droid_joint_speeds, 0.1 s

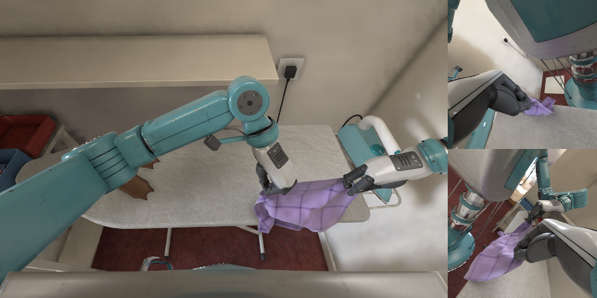R joints 77 90 -96 118 131 -53 -86, 297 -295 1040, 3 20 -98, 0 98 20, 0, tips 15 41 125, 22 49 125, 4 48 126. L joints 59 0 -66 92 83 -89 -53, 300 -102 1040, 4 0 -100, 71 70 3, 0, tips 15 -41 124, 22 -49 125, 6 -48 126. Torso joints 417. Base. Head 0 54. Camera 109 0 1464, 58 0 -81, 0 -100 0

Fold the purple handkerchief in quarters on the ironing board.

[-0.13, -0.30, -0.04, -0.35, 0.07, 0.19, -0.26, 1.00, 0.000, 0.000, 0.000, 0.000, 0.000, 0.000, 0.000, 0.000, 0.000, -0.06, 0.04, -0.01, -0.27, -0.17, 0.19, -0.22, 1.00, 0.000, 0.000, 0.000, 0.000, 0.000, 0.000, 0.000, 0.000, 0.000, 0.000, 0.000, 0.000, 0.00, 0.00, 0.00]
